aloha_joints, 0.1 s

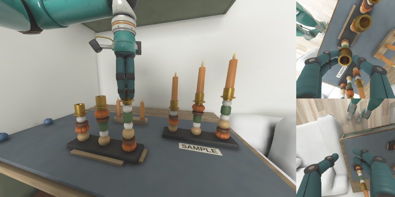R joints 126 56 -78 110 -63 91 150, 391 -70 294, 1 -1 -100, -36 93 -1, 34, tips 0 -26 146, 12 25 147, -12 25 147. L joints 67 101 -33 135 -71 92 113, 322 309 212, 0 0 -100, 56 83 0, 33, tips 0 26 146, 12 -24 146, -12 -25 147. Torso joints 450. Base. Head 46 11. Camera 170 67 247, 68 70 -19, 72 -70 0
[1.167, 1.755, -0.581, 2.351, -1.235, 1.604, 1.967, 0.26, 0.000, 0.026, 0.146, 0.012, -0.024, 0.146, -0.012, -0.025, 0.147, 2.206, 0.984, -1.367, 1.918, -1.104, 1.587, 2.618, 0.27, 0.000, -0.026, 0.146, 0.012, 0.025, 0.147, -0.012, 0.025, 0.147, 0.450, 0.000, 0.000, 0.000, 0.800, 0.193]

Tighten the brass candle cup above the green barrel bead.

[1.176, 1.762, -0.593, 2.355, -1.233, 1.599, 2.406, 0.23, 0.000, 0.022, 0.146, 0.012, -0.022, 0.147, -0.012, -0.022, 0.147, 2.206, 0.984, -1.367, 1.918, -1.104, 1.587, 2.618, 0.27, 0.000, -0.026, 0.145, 0.012, 0.025, 0.147, -0.012, 0.025, 0.146, 0.450, 0.000, 0.000, 0.000, 0.800, 0.193]
